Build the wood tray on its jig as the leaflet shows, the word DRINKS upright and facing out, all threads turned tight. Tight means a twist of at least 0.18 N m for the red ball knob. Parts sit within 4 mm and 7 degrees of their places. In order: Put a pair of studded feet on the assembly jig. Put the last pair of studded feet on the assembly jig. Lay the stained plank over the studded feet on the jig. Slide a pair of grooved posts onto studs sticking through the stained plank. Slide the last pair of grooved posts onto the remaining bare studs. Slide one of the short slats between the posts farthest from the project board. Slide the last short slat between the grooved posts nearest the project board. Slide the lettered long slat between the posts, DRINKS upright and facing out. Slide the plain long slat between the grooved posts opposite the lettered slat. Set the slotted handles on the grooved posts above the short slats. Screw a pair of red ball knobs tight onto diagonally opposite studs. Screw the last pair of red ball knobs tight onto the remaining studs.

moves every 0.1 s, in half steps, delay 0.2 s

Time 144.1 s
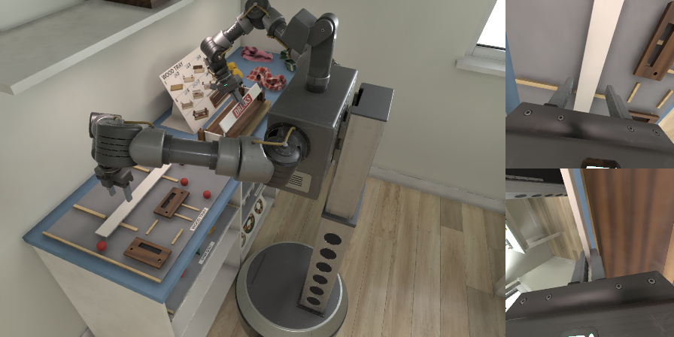C542 R492703579552582477424557530007e508608596 L392717447500600500593500464059e426622402

R501502506
R502504504
R502504502502498498500
R500504498
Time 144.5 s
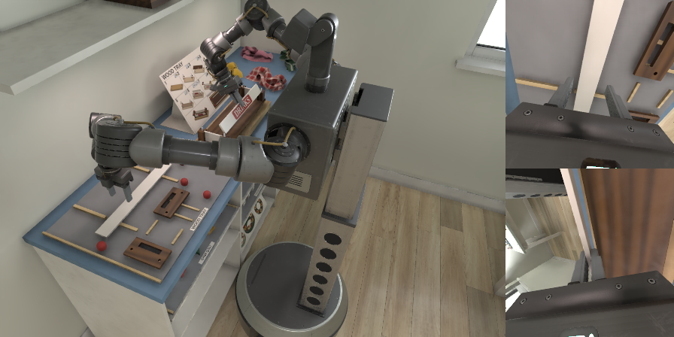C542 R492704579552582477424557530007e507608596 L392717447500600500593500464059e426622402

R498504498502500502500
R500502498507500513500e528498525
R502500498510500525500e556496545
R504500500513500531500
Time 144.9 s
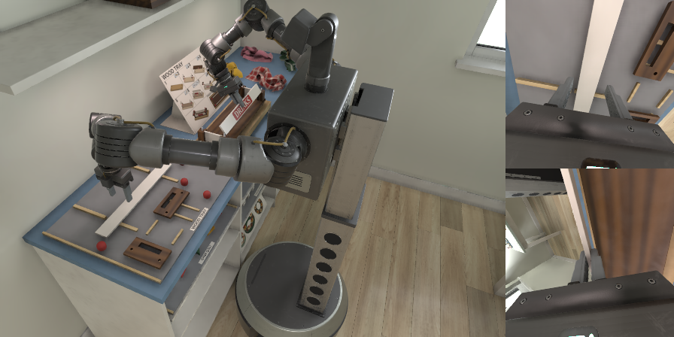C542 R492705580553582478424557531007e507609595 L392717447500600500593500463059e426622402

R506500501513500533500
R504502498511500531500e566502544
R504502496511500531500e563514542
R504506498511500531500
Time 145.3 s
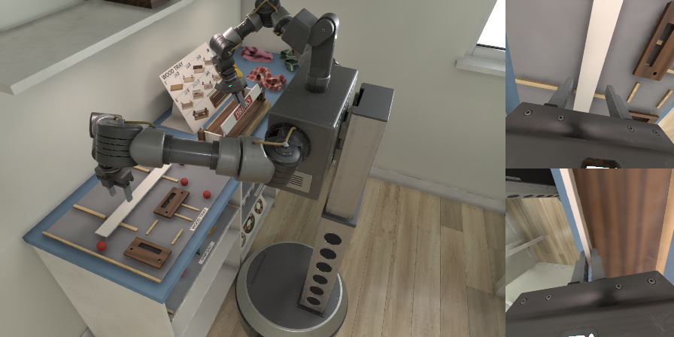C542 R493705579539591485416542534007e519607604 L392717447500600500593500463059e426622402

R506508499511500533500
R506508499511498533500
R504504498510498529500
R502506498506500519500
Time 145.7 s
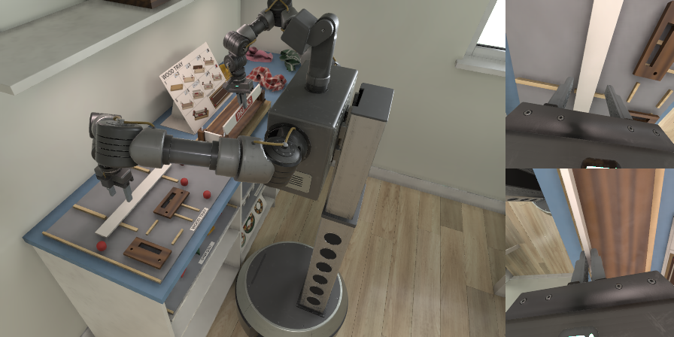C542 R494706579514599495408515537007e530609611 L392717447500600500593500463059e426622402

R502508498
R502508498
hold
R500500500
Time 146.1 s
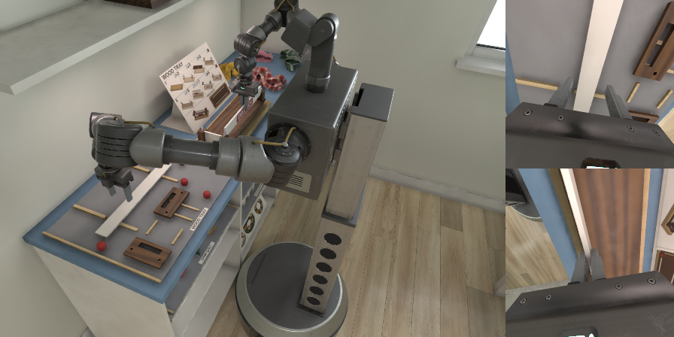C542 R495707578500600500407500537007e536610614 L392717447500600500593500464059e426622402

hold
hold
hold
R502514500e499520506
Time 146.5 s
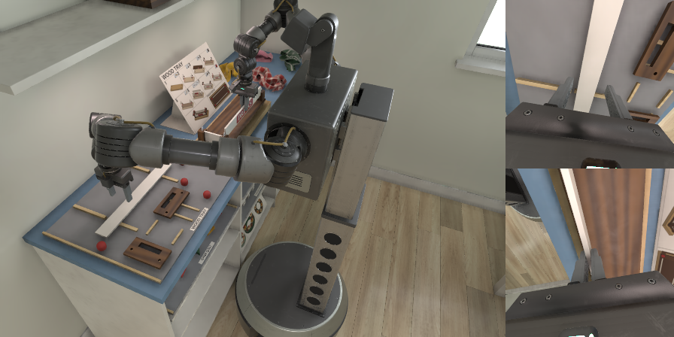C542 R495708578500600500407500537007e535611614 L392717447500600500593500464059e426622402

R502526500e497536510
R502532500e495536510
R502530500
R500524498
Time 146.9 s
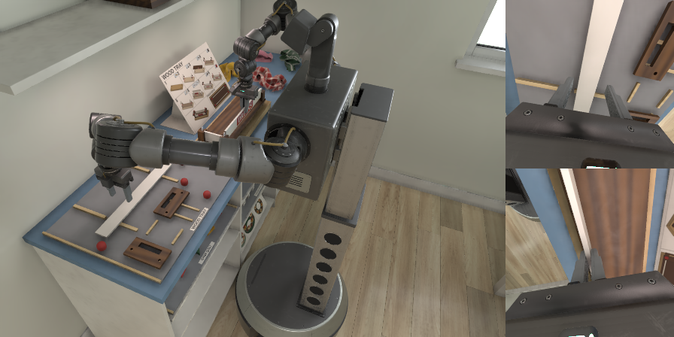C542 R495711578500600500407500537007e535614615 L392717447500600500593500464059e426622402

R500518498500498500500
hold
R500502500500500500513
hold
